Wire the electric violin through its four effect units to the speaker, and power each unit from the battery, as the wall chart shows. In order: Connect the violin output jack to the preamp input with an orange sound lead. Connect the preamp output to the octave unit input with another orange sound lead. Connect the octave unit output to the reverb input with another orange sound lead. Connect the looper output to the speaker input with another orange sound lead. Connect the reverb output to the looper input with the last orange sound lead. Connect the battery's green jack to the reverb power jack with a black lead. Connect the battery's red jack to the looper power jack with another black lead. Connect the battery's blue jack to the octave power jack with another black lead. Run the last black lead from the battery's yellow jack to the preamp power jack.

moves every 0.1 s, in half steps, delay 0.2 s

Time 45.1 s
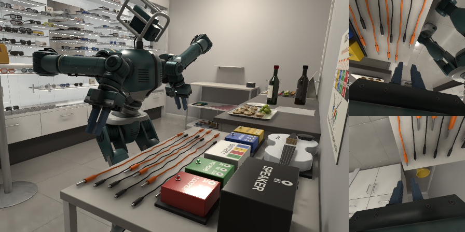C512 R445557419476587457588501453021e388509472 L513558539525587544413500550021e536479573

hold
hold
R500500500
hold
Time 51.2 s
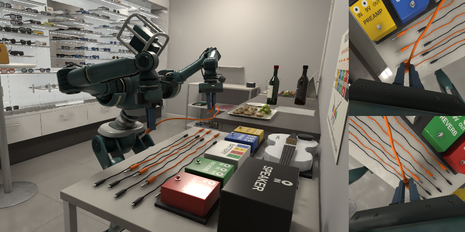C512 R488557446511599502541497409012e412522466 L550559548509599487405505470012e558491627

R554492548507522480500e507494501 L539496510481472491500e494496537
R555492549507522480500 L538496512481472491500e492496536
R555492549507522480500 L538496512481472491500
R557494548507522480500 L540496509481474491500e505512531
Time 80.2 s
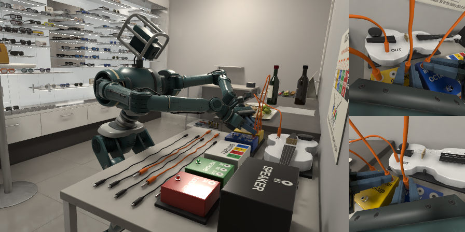C512 R592572504586550508509501400012e472541482 L597572515545550426415500448013e572523628

hold
hold
hold
R493500499502502504500 L495498503503500503500
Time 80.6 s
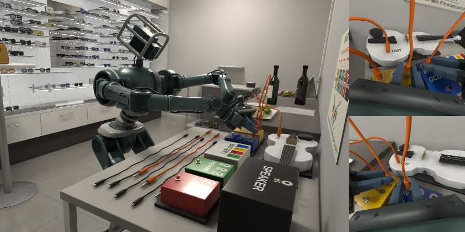C512 R592571504586550507509500400021e472541482 L597572515546550427415500447021e572523628

R486496498501502508500 L491494510507500504500
R474488499498500517500e494468492 L484488521515502508500
R460484500497498524495e490456491 L476484533521502513500e493472505
R445480505496494529500 L466478542524508516500e480436520
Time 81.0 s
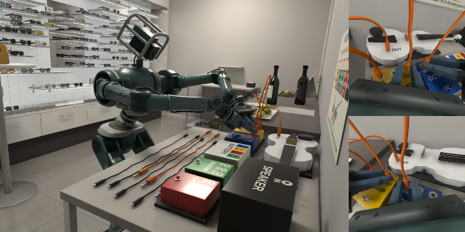C512 R591571504585552507508501400021e471540481 L596571516545553428415500447021e572521628

R433480510496488531500 L456478549525512517500e477434525
R421476513498484530500 L452472551525516514500e479448532
R419478513496482529500 L449480551526520513500
R421486499493482529500 L454488542528522511500
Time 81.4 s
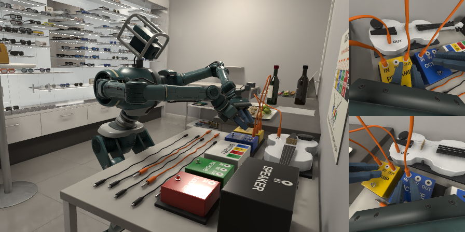C512 R580567505573568509512500401016e467531479 L590567525536568436413501451021e568509633

R424492478492480527500 L458494532526522510500
R427500456492480527500 L464500522527520508500
R429506442489480528500 L468504517529520507500
R428508436489480528500 L473508516529522507500
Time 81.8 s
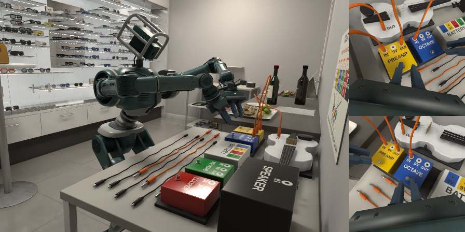C512 R563564504556582514525499403016e460525475 L580564534521582446406502465021e566505638

R431508436489480528500 L473508516527522505500
R431506436489480528500 L473508516527520505500
R431508436487482526500 L471508514527520505500
R430508435487482526500 L472508513527522505500
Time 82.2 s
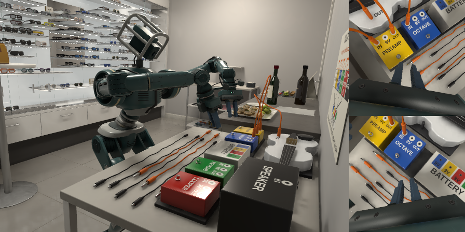C512 R547565491537592514540498408016e453524472 L574565538510592462402503481021e566504634

R430508435487482526500 L473508516527522505500
R428506436487480526500 L473508516529520504500
R427506435485480526500e476486494 L473508516528520501500e489486461
R427508432482482524500e471488493 L471508514528520498500
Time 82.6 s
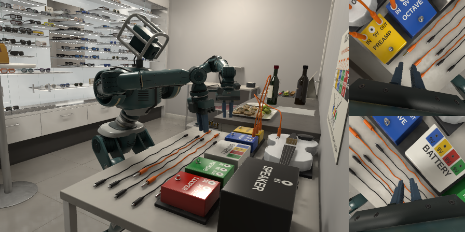C512 R533567478517598509553498415016e448523470 L568567542503598480400502497021e566503627

R425506431480482522500e467490492 L471506517528520495500
R425508431480480520500e463494491 L471506517527520494500
R427508432480480520500e461494492 L473508516527520494500
R425506431479482521500 L471508517528522495500
